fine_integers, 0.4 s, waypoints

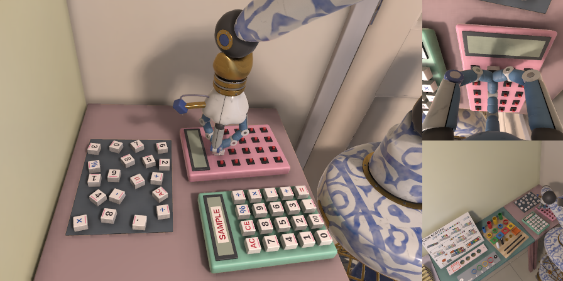R 437 -97 46, -1 0 -100, -37 -93 0, 0, tips 0 -7 134, 7 4 134, -7 4 134. Base. Camera 561 385 505, -16 -73 -67, -99 11 11
43745,-9685,4613,-30839,5877,147,0,0,-733,13437,713,418,13401,-666,412,13441,0,0,0

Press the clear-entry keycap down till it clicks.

43754,-9672,4120,-30838,5878,144,31,0,-233,13137,213,118,13101,-166,112,13041,-28,6,-1
